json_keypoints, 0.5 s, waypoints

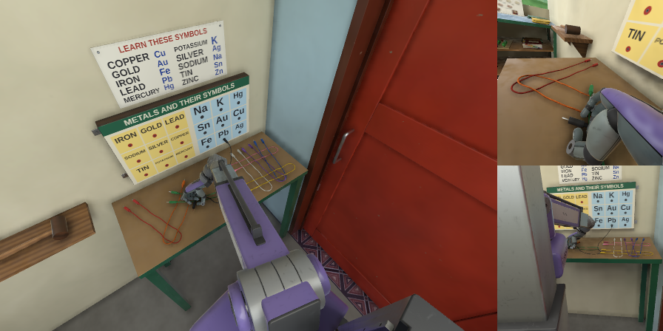R 560 -77 -3, -33 30 -90, 77 63 -7, 7, tips 18 29 104, 18 66 104, 6 37 87, -9 32 78, -18 32 70. Base. Camera 12 116 855, 48 -46 -74, -69 -72 0
{"arm": {"points": [599.4, -113.5, 104.8, 549.8, -85.8, -1.8, 570.9, -68.5, -3.6], "thumb": [17.5, 29.1, 103.9], "index": [18.3, 66.1, 104.1], "middle": [6.3, 36.6, 86.5], "ring": [-8.9, 31.6, 78.2], "little": [-18.2, 31.9, 70.4]}, "base": [0.0, 0.0, 0.000]}

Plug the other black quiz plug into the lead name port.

{"arm": {"points": [598.6, -112.6, 96.7, 551.0, -83.1, -10.0, 567.0, -70.0, -11.5], "thumb": [17.5, 34.1, 103.9], "index": [18.5, 62.7, 104.4], "middle": [6.3, 36.8, 86.6], "ring": [-8.9, 31.0, 77.4], "little": [-17.8, 32.2, 71.2]}, "base": [0.1, 0.0, 0.000]}
